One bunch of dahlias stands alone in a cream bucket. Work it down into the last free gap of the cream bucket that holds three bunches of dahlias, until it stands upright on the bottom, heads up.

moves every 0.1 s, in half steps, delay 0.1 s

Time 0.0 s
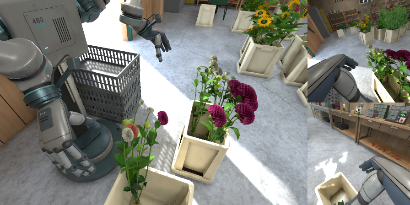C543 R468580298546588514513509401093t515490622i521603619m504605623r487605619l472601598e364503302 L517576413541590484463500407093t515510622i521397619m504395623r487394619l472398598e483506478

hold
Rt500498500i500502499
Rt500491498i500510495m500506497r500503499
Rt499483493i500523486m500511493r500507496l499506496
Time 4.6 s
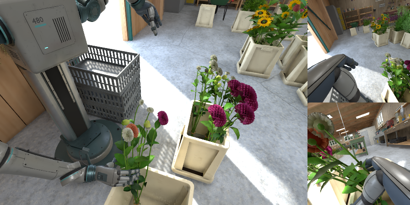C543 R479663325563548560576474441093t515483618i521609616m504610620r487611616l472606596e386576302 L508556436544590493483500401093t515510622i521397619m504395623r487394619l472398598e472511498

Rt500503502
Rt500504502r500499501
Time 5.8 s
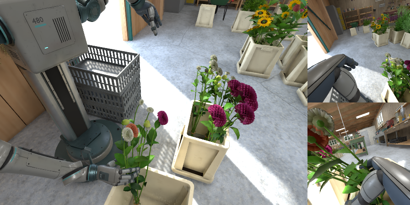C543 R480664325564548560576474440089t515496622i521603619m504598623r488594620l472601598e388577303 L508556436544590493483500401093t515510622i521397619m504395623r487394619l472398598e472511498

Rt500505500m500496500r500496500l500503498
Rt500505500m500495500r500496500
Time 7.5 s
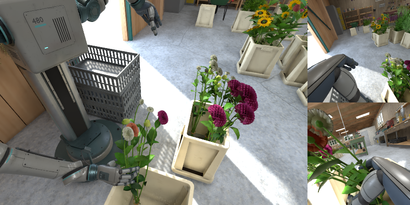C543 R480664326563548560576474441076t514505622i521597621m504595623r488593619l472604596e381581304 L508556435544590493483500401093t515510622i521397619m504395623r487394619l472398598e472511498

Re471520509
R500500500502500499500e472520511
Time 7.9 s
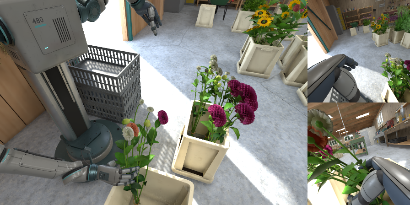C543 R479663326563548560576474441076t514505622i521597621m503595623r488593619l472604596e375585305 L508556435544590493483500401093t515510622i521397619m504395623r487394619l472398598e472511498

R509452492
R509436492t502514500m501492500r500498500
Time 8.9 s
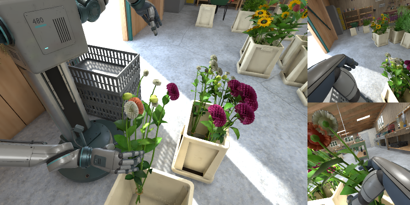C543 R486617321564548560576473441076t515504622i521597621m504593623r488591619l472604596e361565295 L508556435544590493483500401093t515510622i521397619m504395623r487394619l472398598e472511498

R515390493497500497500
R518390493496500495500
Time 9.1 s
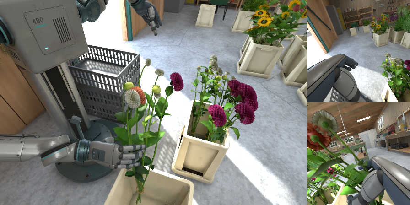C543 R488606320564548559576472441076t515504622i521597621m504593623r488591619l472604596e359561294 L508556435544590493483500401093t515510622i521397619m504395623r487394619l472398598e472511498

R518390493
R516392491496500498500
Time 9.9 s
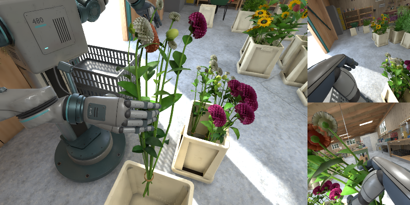C543 R497564321565548558575468443076t515504622i521597621m504593623r488591619l472604596e364533291 L508556435544590493483500401093t515510622i521397619m504395623r487394619l472398598e472511498

R557472583
R556486589
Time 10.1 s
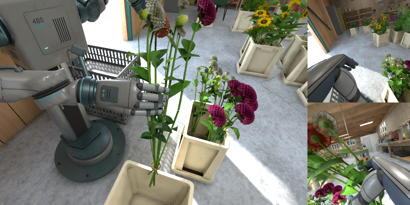C543 R505560332566548558575468442076t515504622i521597621m504593623r488591619l472604596e377523293 L508556435544590493483500401093t515510622i521397619m504395623r487394619l472398598e472511498

R557494591
R557494593t499515500i501498501r500499500e594476535
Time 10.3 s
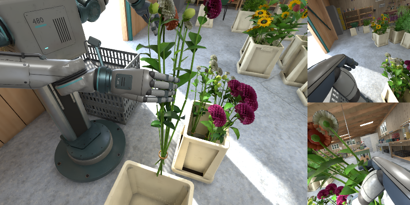C543 R510559340566548558575468442076t515504622i521597621m504593623r488591619l472604596e382521294 L508556435544590493483500401093t515510622i521397619m504395623r487394619l472398598e472511498

R556494592e588478540
R556494592e590482549
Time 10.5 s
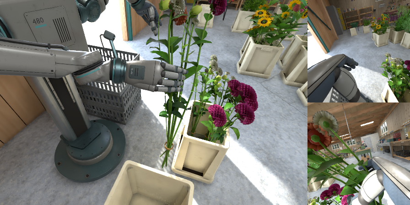C543 R518559352566548558575468442076t515504622i521597621m504593623r488591619l472604596e397517300 L508556435544590493483500401093t515510622i521397619m504395623r487394619l472398598e472511498

R556494592e585484556
R556496589e579488561
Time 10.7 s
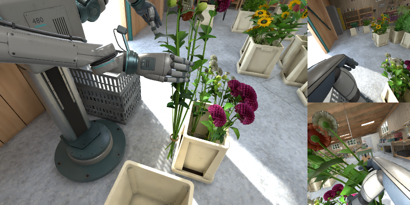C543 R525559362566548558575468442076t515504622i521597621m504593623r488591619l472604596e407515306 L508556435544590493483500401093t515510622i521397619m504395623r487394619l472398598e472511498

R555496590e577492568
R555494590e570492572
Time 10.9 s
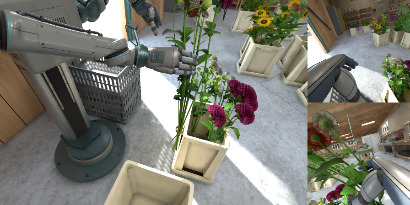C543 R531559372566548558575468442076t515504622i521597621m504593623r488591619l472604596e415515313 L508556435544590493483500401093t515510622i521397619m504395623r487394619l472398598e472511498

R557494591e568498579
R562496587e561508579
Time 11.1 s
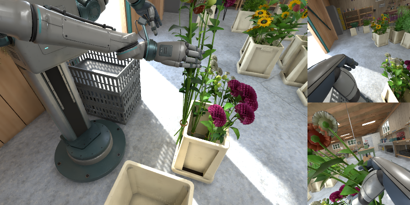C543 R538559382566548558575468442076t514504622i521597621m504593623r488591619l472604596e423514322 L508556435544590493483500401093t515510622i521397619m504395623r487394619l472398598e472511498

R567498580e558518582
R574500570e555532582
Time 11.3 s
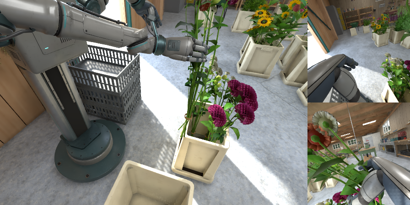C543 R545559392565548558575468442076t514504622i521597621m504593623r488591619l472604596e430516331 L508556436544590493483500401093t515510622i521397619m504395623r487394619l472398598e472511498

R577502558496500498500e548544577
R572502543e539542575
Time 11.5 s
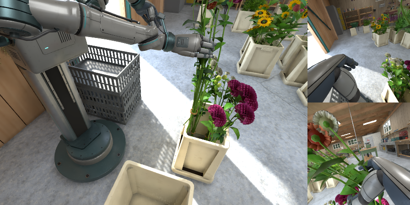C543 R554559399565549558575468443075t514504622i521597621m504593623r488591619l472604596e435521340 L508556436544590493483500401093t515510622i521397619m504395623r487394619l472398598e472511498

R563502530
R554502522
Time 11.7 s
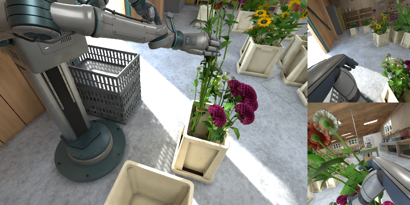C543 R561560403565549558575468443075t514504622i521597621m504593623r488591619l472604596e439525348 L508556435544590493483500401093t515510622i521397619m504395623r487394619l472398598e472511498

R541500517
R530498511
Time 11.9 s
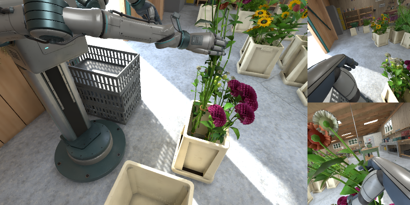C543 R566561405565549558575468443075t514504622i521597621m504593623r488591619l472604596e441529354 L508556436544590493483500401093t515510622i521397619m504395623r487394619l472398598e472511498

R517498504
Re503514503
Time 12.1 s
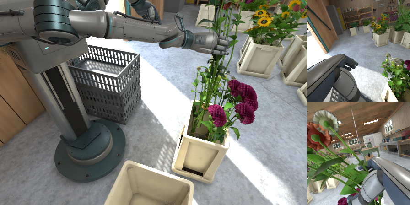C543 R568561406565549558575467443075t514504622i521597621m504593623r488591619l472604596e441530356 L508556436544590493483500401093t515510622i521397619m504395623r487394619l472398598e472511498

hold
hold
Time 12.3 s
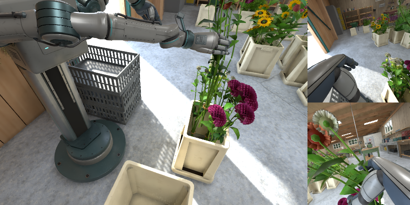C543 R568561406565549558575467443075t514504622i521597621m504593623r488591619l472604596e441532357 L508556435544590493483500401093t515510622i521397619m504395623r487394619l472398598e472511498

hold
hold
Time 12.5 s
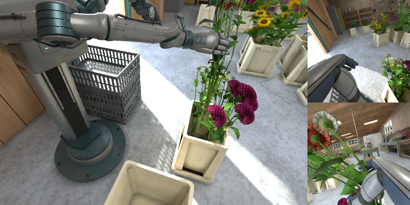C543 R568561406566549558575467442075t514504622i521597621m504593623r488591619l472604596e441532357 L508556435544590493483500401093t515510622i521397619m504395623r487394619l472398598e472511498

hold
R500494497
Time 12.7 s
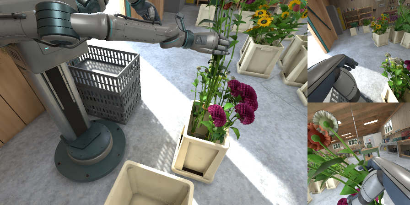C543 R568561406566549558575467443075t514504622i521597621m504593623r488591619l472604596e441532357 L508556436544590493483500401093t515510622i521397619m504395623r487394619l472398598e472511498

hold
hold
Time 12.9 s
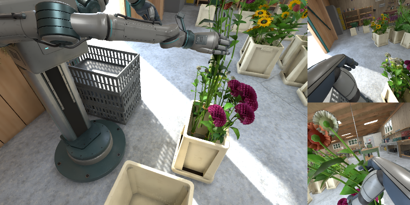C543 R568560405566549558575467442075t514504622i521597621m504593623r488591619l472604596e441532357 L508556435544590493483500401093t515510622i521397619m504395623r487394619l472398598e472511498

hold
R497498500
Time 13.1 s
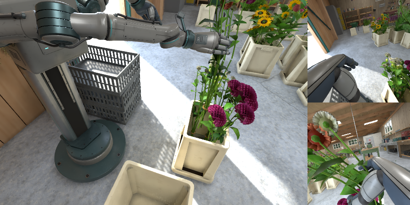C543 R568560406566549558575467443075t514504622i521597621m504593623r488591619l472604596e441532357 L508556435544590493483500401093t515510622i521397619m504395623r487394619l472398598e472511498

R499502498
R502506496
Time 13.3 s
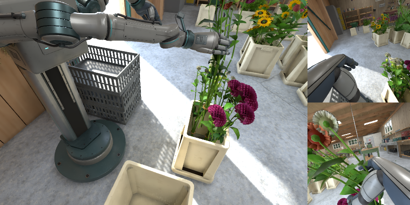C543 R568561405566549557575467442075t514504622i521597621m504593623r488591619l472604596e441532356 L508556435544590493483500401093t515510622i521397619m504395623r487394619l472398598e472511498

R502508496t501515499m500494500r500501500
R502508496
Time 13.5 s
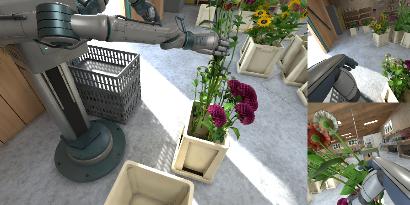C543 R569562405566549557575467443075t514504622i521597621m504593623r488591619l472604596e441533357 L508556435544590493483500401093t515510622i521397619m504395623r487394619l472398598e472511498

R500508497
R502506499
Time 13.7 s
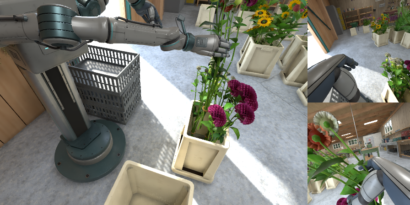C543 R569563405566549558575467442075t515505622i521597621m504593623r488591619l472604596e442534357 L508556435544590493483500401093t515510622i521397619m504395623r487394619l472398598e472511498

R502506499
R499508498
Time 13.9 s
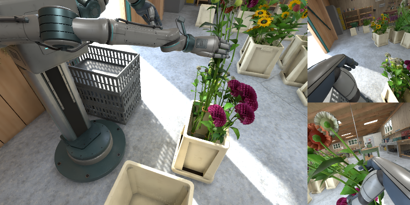C543 R569564404566549557575467442075t515505622i521598621m504593623r488591619l472604596e442535357 L508556435544590493483500401093t515510622i521397619m504395623r487394619l472398598e472511498

R499510498
R500508500
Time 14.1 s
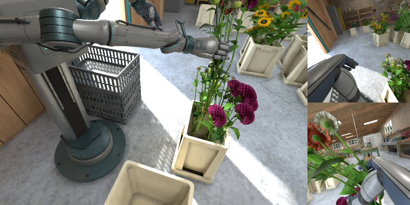C543 R569565404566549558575467443075t515505622i521598621m504592623r488591619l472604596e442535357 L508556435544590493483500401093t515510622i521397619m504395623r487394619l472398598e472511498

R498506501
R498508501
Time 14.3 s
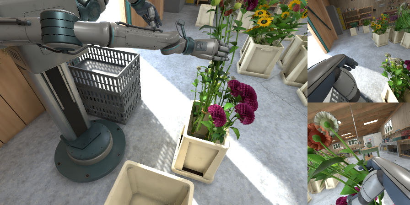C543 R569567404566549557575467443075t515505622i521597621m504592623r488591619l472604596e442537357 L508556435544590493483500401093t515510622i521397619m504395623r487394619l472398598e472511498

R499508498t499514499r500499500
R500508500
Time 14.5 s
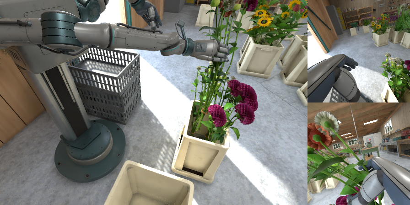C543 R569568404566549558575467443075t515505622i521597621m504592623r488591619l472604596e442538357 L508556435544590493483500401093t515510622i521397619m504395623r487394619l472398598e472511498

R500508500
R498508501
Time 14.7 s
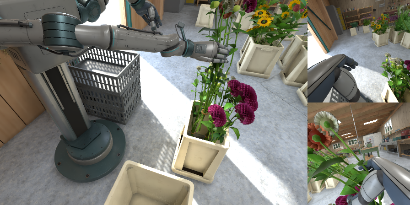C543 R569569404566549558575467442075t515504622i521597621m504592623r488591619l472604596e442538358 L508556435544590493483500401093t515510622i521397619m504395623r487394619l472398598e472511498

R497508500
R497508500
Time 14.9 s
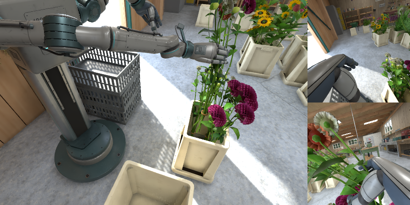C543 R569570404566549557575467443075t515504622i521597621m504592623r488591619l472604596e442539358 L508556435544590493483500401093t515510622i521397619m504395623r487394619l472398598e472511498

R500508500
R500506500
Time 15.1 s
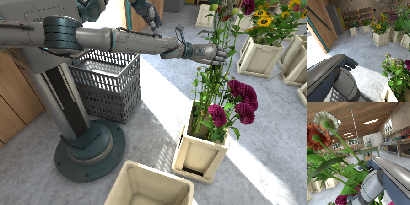C543 R569572404566549557575467442075t515504622i521597621m504592623r488591619l472604596e442540358 L508556435544590493483500401093t515510622i521397619m504395623r487394619l472398598e472511498

R498508501e499516496 Le502500499
R497506500
